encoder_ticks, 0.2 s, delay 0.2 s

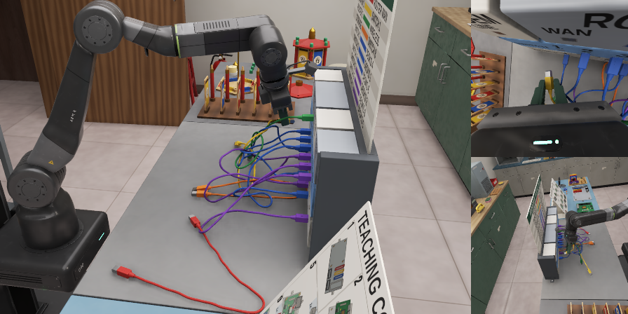R joints -15 36 49 20 78 1, 677 178 146, 19 39 -90, 26 -90 -34, 17. Torso joints 253. Base. Camera 699 -855 591, -13 87 -48, 99 14 0
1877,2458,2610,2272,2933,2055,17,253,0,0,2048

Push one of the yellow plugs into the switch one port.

1888,2419,2708,2290,2723,2214,0,253,0,0,2048
